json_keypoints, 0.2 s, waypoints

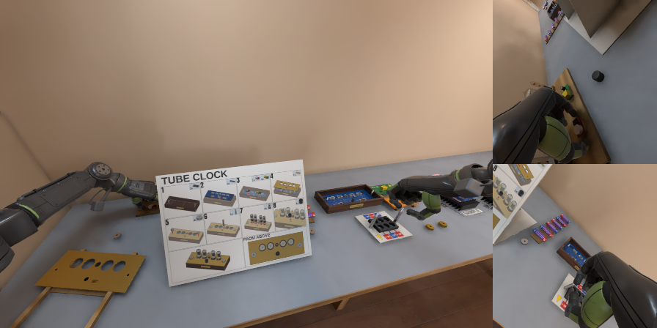R 536 -322 975, -1 0 -100, 84 55 -1, 4, tips 17 33 106, 18 61 108, 7 44 74, -10 40 66, -22 39 59. L 534 494 827, 23 12 -96, -44 90 1, 28, tips 15 -17 124, 15 -76 126, 6 -44 74, -10 -40 66, -22 -39 60. Base. Camera 110 20 1335, 84 18 -52, 21 -98 0
{"right": {"points": [536.6, -321.2, 1095.3, 525.6, -328.4, 975.4, 545.8, -315.2, 975.2], "thumb": [17.4, 33.1, 106.1], "index": [18.2, 60.9, 108.4], "middle": [6.6, 43.6, 74.2], "ring": [-9.8, 40.3, 65.9], "little": [-21.7, 39.5, 59.2]}, "left": {"points": [506.4, 479.7, 942.4, 524.1, 515.5, 826.8, 544.8, 472.7, 826.5], "thumb": [14.7, -17.3, 124.3], "index": [15.0, -76.0, 125.6], "middle": [5.9, -43.6, 73.8], "ring": [-9.8, -40.3, 65.9], "little": [-21.7, -38.6, 59.8]}, "base": [0.0, 0.0, 0.000]}

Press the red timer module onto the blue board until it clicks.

{"right": {"points": [536.3, -321.2, 1095.4, 525.6, -328.3, 975.5, 545.8, -315.1, 975.3], "thumb": [17.4, 33.0, 105.7], "index": [18.2, 60.7, 108.4], "middle": [6.6, 43.8, 73.7], "ring": [-9.8, 39.5, 65.3], "little": [-21.5, 39.5, 59.1]}, "left": {"points": [505.9, 481.0, 942.9, 524.4, 515.3, 827.0, 544.4, 473.0, 827.1], "thumb": [14.8, -17.3, 124.3], "index": [14.9, -75.9, 125.6], "middle": [5.9, -43.7, 74.0], "ring": [-9.8, -40.4, 65.3], "little": [-21.5, -38.6, 59.9]}, "base": [0.1, -0.2, 0.000]}
